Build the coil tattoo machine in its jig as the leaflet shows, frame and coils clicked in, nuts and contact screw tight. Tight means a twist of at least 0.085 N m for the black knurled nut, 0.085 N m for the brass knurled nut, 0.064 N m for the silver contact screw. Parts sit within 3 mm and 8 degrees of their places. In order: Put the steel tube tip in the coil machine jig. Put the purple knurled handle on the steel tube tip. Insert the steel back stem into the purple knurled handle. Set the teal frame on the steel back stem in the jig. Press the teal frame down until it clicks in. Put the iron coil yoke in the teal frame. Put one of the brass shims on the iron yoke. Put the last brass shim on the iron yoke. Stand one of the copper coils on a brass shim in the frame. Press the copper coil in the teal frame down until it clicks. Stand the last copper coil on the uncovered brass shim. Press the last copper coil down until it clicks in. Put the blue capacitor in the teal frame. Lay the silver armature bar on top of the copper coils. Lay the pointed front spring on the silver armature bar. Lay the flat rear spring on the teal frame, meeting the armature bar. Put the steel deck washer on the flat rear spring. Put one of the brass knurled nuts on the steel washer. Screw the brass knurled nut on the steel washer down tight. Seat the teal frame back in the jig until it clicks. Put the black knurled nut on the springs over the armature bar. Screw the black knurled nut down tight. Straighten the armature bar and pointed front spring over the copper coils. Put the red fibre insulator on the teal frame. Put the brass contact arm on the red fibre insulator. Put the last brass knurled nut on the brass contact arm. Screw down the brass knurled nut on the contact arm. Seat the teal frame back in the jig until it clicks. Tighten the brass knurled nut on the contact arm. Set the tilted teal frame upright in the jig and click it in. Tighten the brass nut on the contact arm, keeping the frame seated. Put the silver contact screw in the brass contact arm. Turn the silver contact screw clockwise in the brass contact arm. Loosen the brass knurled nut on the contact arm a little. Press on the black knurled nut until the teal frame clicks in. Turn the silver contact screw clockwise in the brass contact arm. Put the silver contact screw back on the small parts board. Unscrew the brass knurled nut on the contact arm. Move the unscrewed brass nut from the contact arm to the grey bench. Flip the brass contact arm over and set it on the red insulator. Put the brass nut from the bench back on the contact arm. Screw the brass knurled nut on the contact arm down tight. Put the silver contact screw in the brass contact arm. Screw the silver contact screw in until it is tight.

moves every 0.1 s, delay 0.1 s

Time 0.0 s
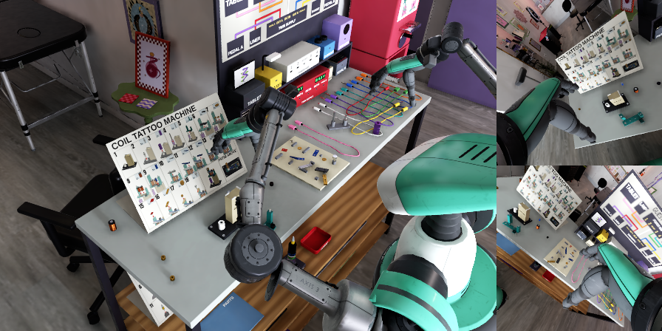C541 R598665522500600500416500555096t515488623i521606624m504606625r487607622l472604602e681672494 L493676469500600499584500446096t515512623i521394624m504394625r487393622l472396602e500660378

hold
Lm500502500
Li498500500m500519499r500511501l500502501
Li496500500m500544485r500542494l502524507
Li495500500m501555462r502563467l506554496
Lm502541456r503551448l507561468
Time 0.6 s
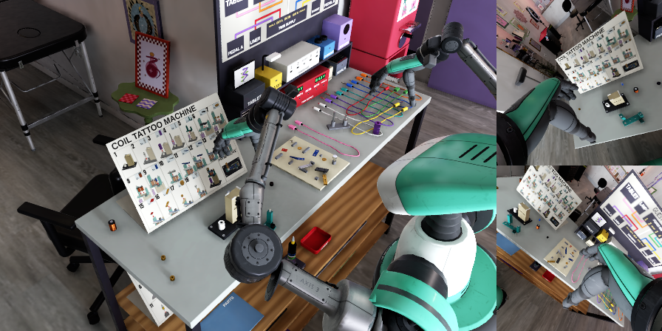C541 R598665522500600499416500555096t515488623i521606624m504606625r487607622l472604602e680672494 L493676469500600499584500446086t515512623i518395624m504428617r487423620l473411608e500660378

Li498500500m502517469r502523457l505538455
Lm501504488l501510466
Lm500501494l500499484
Li500501500m500500495r500499495
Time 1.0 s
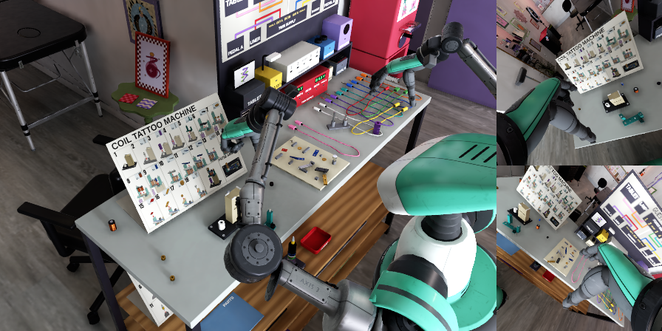C541 R598665522500600500416500555096t515488623i521606624m504606625r487607622l472604602e681672494 L493676469500600499584500446072t515512623i515395624m506456578r490461570l478461563e500660378

R494502499 L502506499500501500500t500494501i500506501l501500496
R484506498500499500500 L504516499500502501500t500489501i500511501m500500499
R472510497500497500500 L507527499501504501500t500488501i500514501
R463513497500497500500 L508536498501506501500t500487500i500514500
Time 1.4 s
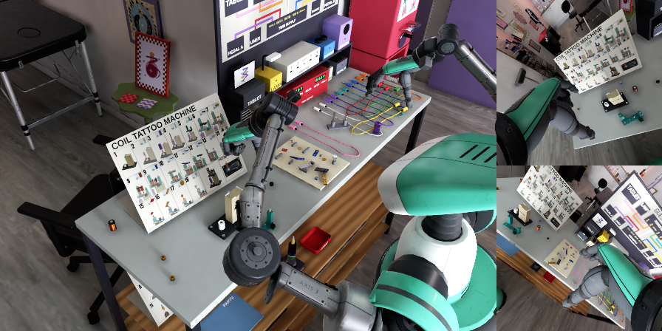C541 R594667522500600499416500554096t515488623i521606624m504606625r487607622l472604602e679672496 L494680469499600499583501444059t515504624i516404625m506456574r490460566l479461559e499661378

R460514497500497500500 L509539498501506501500t500487500i500513500
R463513496500497500500 L508536498501505501500t500487500i500513500
R468512497500497500500e460526534 L509532499501505501500t500487500i500513500e494513491
R467513497500497501500e443541540 L510534498501505501500t500489500i500512500
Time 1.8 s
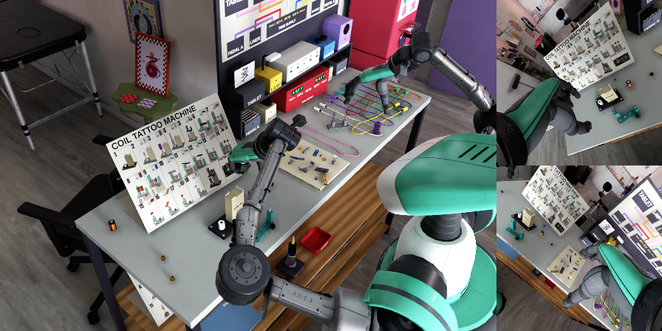C541 R579672520501600499414501550096t515488623i521606624m504606625r487607622l472604602e669674506 L497695469498600501578503438035t515488624i516421625m506457575r490460566l479461559e495669374

R460515497500497501500e435540535 L511540498501506501500t500491500i500512500
R452516495500496500500e439528524 L512546498501507501500t500491500i500507500
R450517494500496499500e452515515 L511549497501507501500t500491500i500505500
R451516494500496500500e460508509 L511543497502507501500t500497499i500505499
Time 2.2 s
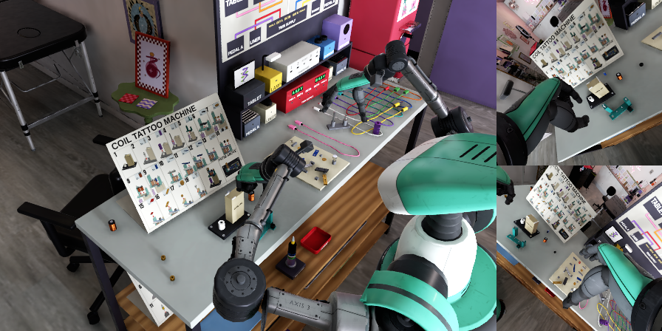C541 R563679519500600499411501546096t515488623i521606624m504606625r487607622l472604602e646688519 L502712468496600503572505431016t515476624i516434625m506457574r490460566l479461559e493676370

R453517494501496501500 L510539497501506501500t501484495i502520494m500500497r500500498l500500498
R456516495501496501500 L508527499501505501500t500497500i500501500m501500500r501500500l500500501
R461515496500497501500 L504514500t501489498i501508498m500500499r500500499l500500499
R472510498500498501500 L501503500t499507502i498490503m500500501r500500501l500500501
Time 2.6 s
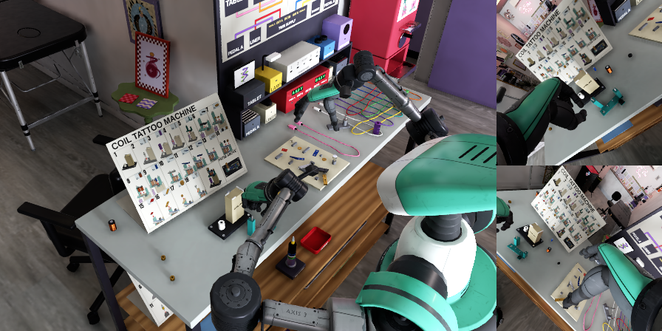C541 R544685516500600499409501541096t515488623i521606624m504606625r487607622l472604602e630692522 L506726467495600505567507426002t516467623i516443623m507457573r490460565l479461559e492684367

R486505499 Lt500504502
Lm500500501
R501499500500500500500 Lt500501501
Li500499500
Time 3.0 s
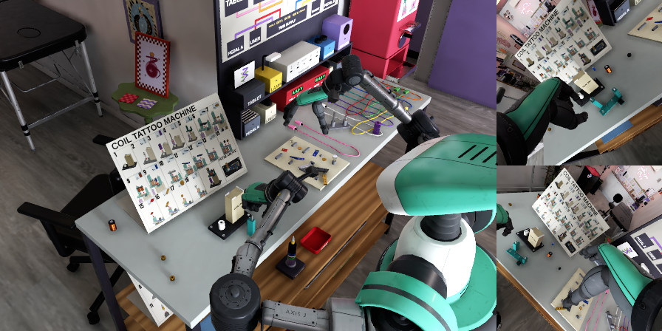C541 R538687516500600499408500540096t515488623i521606624m504606625r487607622l472604602e624693522 L506726467495600505567507426009t515470625i515437625m506456574r490460566l479461559e492684367

hold
hold
B501497500
R501500499 B501492499
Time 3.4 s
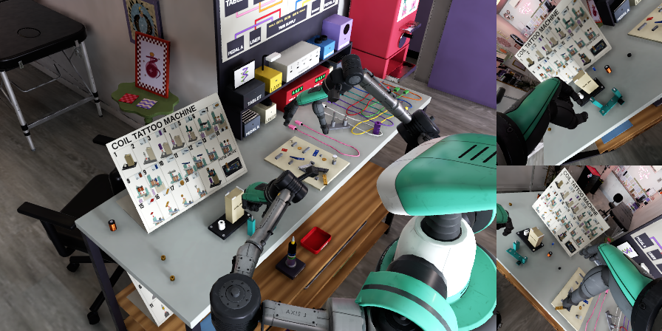C541 R538687516500600499408500540096t515488623i521606624m504606625r487607622l472604602e624693522 L506726467495600505567507426009t515470625i515437625m506456574r490460566l479461559e492684367

B502485498
R502501503 B503478497
B504472497
B505466496
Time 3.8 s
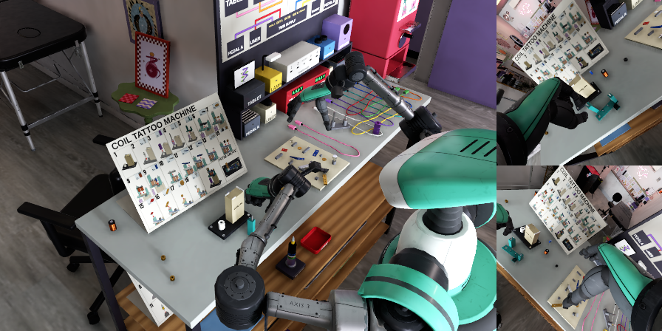C541 R542687522500600499409500540096t515488623i521606624m504606625r487607622l472604602e627693527 L509726473495600505566507425009t515470625i515437625m506456574r490460566l479461559e494684373

L501500501 B506461495
B507455494
B507450494
B508445493
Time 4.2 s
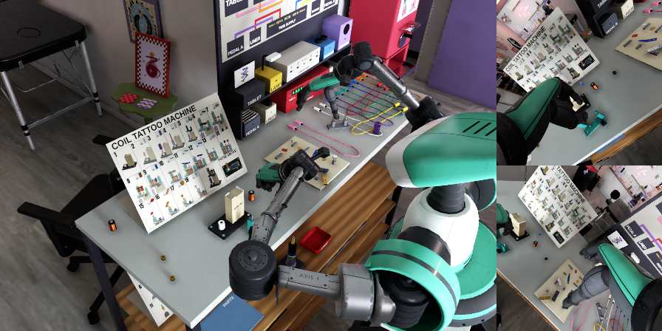C541 R552687541500600499409500542096t515488623i521606624m504606625r487607622l472604602e638693545 L518726492495600505565507424009t515470625i515437625m506456574r490460566l479461559e502684393

B508441493
B509438492
B509435492
B509432492
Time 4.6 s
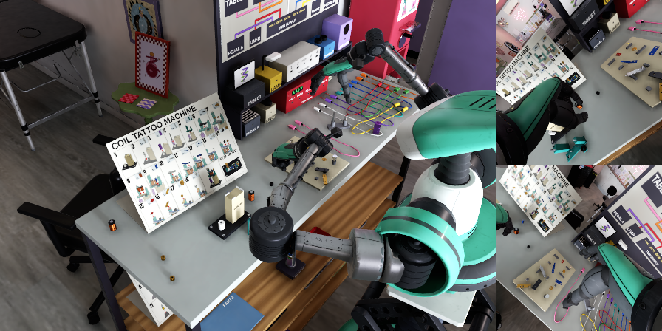C541 R564687561500600499410500544096t515488623i521606624m504606625r487607622l472604602e648693561 L529726514495600505564507423009t515470625i515437625m506456574r490460566l479461559e510684411

B509430492
B510429491
B510429491
B510428491
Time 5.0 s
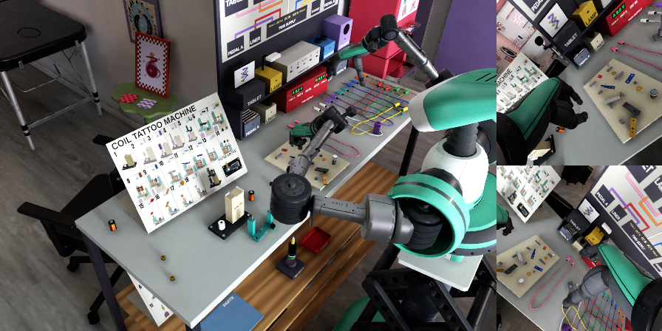C541 R580687588500600499411500546096t515488623i521606624m504606625r487607622l472604602e663693585 L544726541495600505562507422009t515470625i515437625m506456574r490460566l479461559e522684439

B510429491
B510430491
B510432492
B510434492
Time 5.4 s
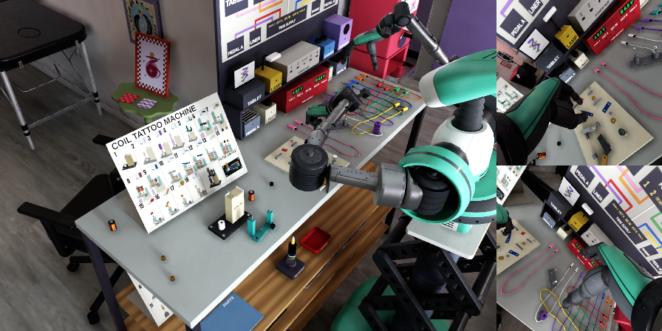C541 R597687615500600499412500548096t515488623i521606624m504606625r487607622l472604602e680693610 L560726569495600505560507420009t515470625i515437625m506456574r490460566l479461559e536684467

B509437492
B508440493
B508444493
B507449494
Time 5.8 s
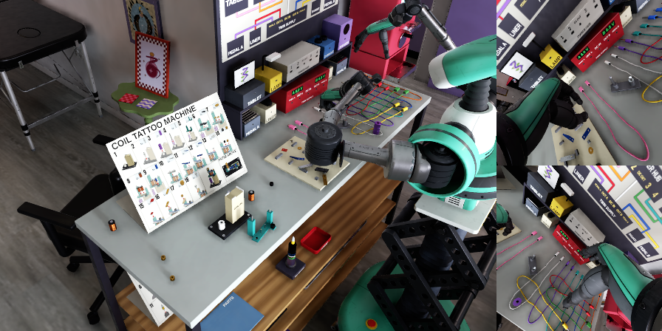C541 R612688638500600499413500550096t515488623i521606624m504606625r487607622l472604602e696693632 L574726593495600505558507419009t515470625i515437625m506456574r490460566l479461559e548684492

B507454494
B506459495
B505465495
B504471497
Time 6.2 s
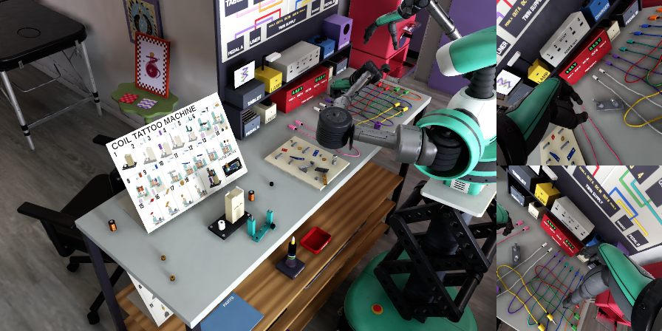C541 R624688654500600499414500551096t515488623i521606624m504606625r487607622l472604602e708693648 L585726610495600505557507418009t515470625i515437625m506456574r490460566l479461559e558684510

B504477497
B503483498
B501490499
R499499498
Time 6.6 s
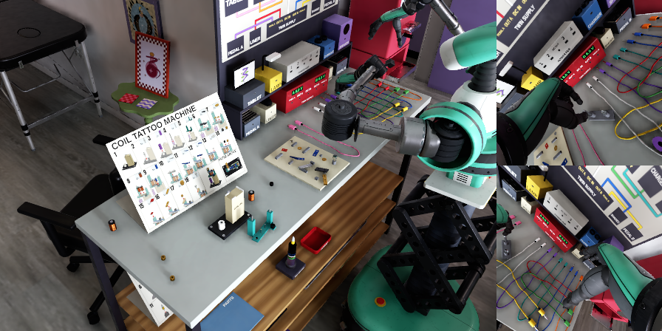C541 R630688663500600499414500552096t515488623i521606624m504606625r487607622l472604602e715693656 L591726618495600505556507418009t515470625i515437625m506456574r490460566l479461559e564684521

hold
hold
hold
hold
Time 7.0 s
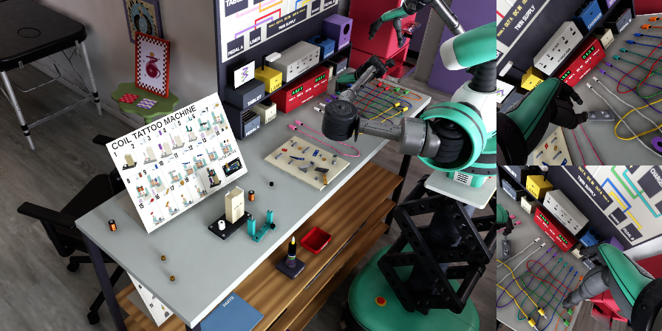C541 R629687662500600499414500552096t515488623i521606624m504606625r487607622l472604602e715693657 L590726618496600505556507418009t515470625i515437625m506456574r490460566l479461559e564684521

L502508503
L504517504
L505526504
L506529505
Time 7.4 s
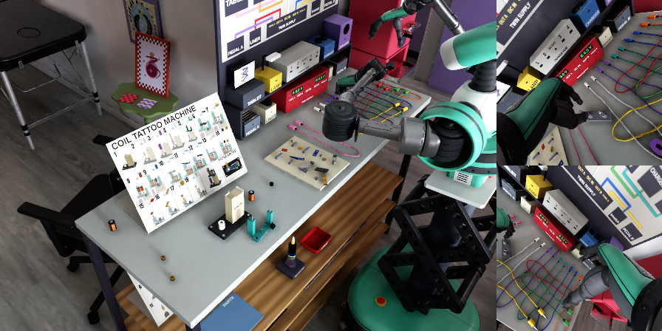C541 R629687662500600499414500552096t515488623i521606624m504606625r487607622l472604602e715693657 L592732619496600505556507418009t515470625i515437625m506456574r490460566l479461559e564687522

L506528506
L505524505500501501500
L502513503
L501505501
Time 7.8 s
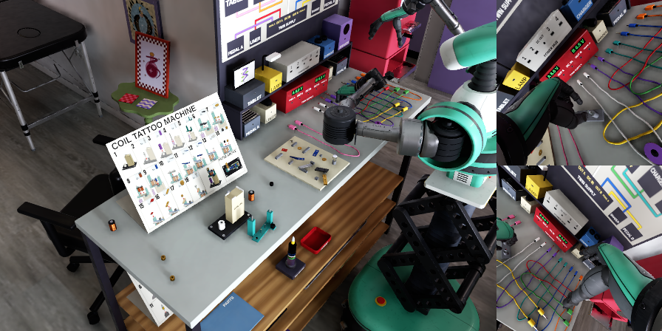C541 R629687662500600499414500552096t515488623i521606624m504606625r487607622l472604602e715693656 L593741621495600505556507417009t515470625i515437625m506456574r490460566l479461559e565691524

hold
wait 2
L500508498501500499500e499500497
L499516497
L499519498
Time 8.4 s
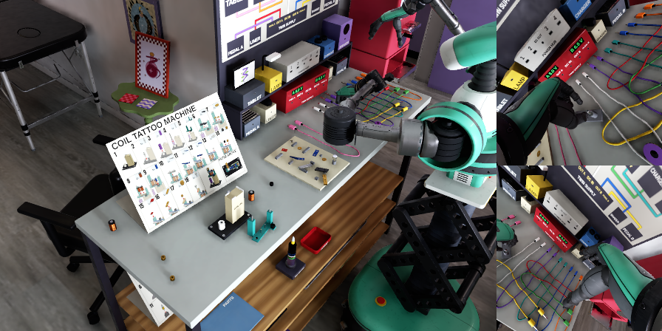C541 R629687662500600499414500552096t515488623i521606624m504606625r487607622l472604602e715693656 L594742621495600506556507417009t515470625i515437625m506456574r490460566l479461559e565692524

L500515500
L501509500
hold
hold
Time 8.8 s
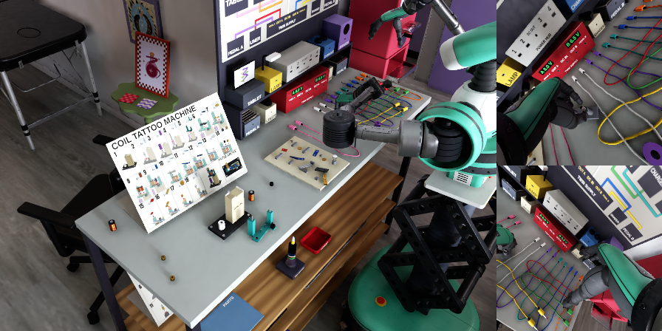C541 R629687662500600499414500552096t515488623i521606624m504606625r487607622l472604602e715693656 L593749620496600506556507417009t515470625i515437625m506456574r490460566l479461559e565694524

L500500500t500496499i500502500
Lt499494499i500504500
Li500504500
Lt500496500i501505500
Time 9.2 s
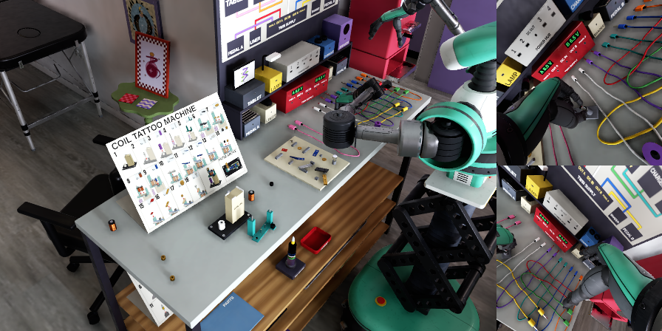C541 R629687662500600499414500552096t515488623i521606624m504606625r487607622l472604602e715693656 L593749620496600506556507417003t515466624i515439625m506457574r490460566l479461559e565694524

Li500505500
Lt500497500i500505500
Lt500496500i500502500
Lt501497499i501504498
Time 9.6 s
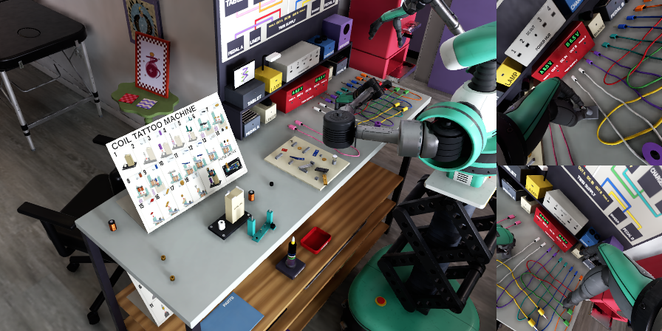C541 R629687662500600499414500552096t515488623i521606624m504606625r487607622l472604602e715693656 L593749621496600506556507417000t515464624i516443626m506457574r490460566l479461559e565694524

Lt501493498i501508497m500500497r500500498l500500498
Lt501490496i502512495r500500497l501500497
Li502510496m500500497
Lt501489496i502511496m500500497r500500497l501499497
